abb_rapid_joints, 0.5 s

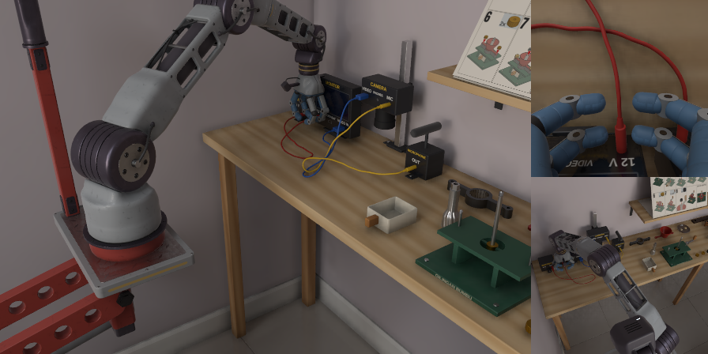R joints -21 52 65 0 63 -68, 974 255 32, -1 0 -100, 2 100 0, 24, tips 18 -20 131, 18 20 131, -18 20 131, -18 -20 131. Torso joints 313. Base. Camera 38 -1042 655, 46 77 -45, 85 -53 -3
MoveAbsJ [-21.0,52.4,64.9,0.0,63.4,-68.0], vmax, fine, tool0;
g_MoveTo 23.8;
Set_thumb [18.5,-19.9,130.9];
Set_index [18.4,20.0,130.7];
Set_middle [-18.4,19.6,130.8];
Set_ring [-18.4,-19.9,130.9];
Set_torso [313.2];
Set_base [0.0,0.0,0.0];

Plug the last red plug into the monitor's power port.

MoveAbsJ [-22.4,31.3,99.1,0.0,24.0,-66.6], vmax, fine, tool0;
g_MoveTo 59.6;
Set_thumb [18.4,-38.7,140.2];
Set_index [18.4,39.2,139.9];
Set_middle [-18.4,38.4,139.9];
Set_ring [-18.4,-39.1,140.0];
Set_base [0.1,0.0,0.0];
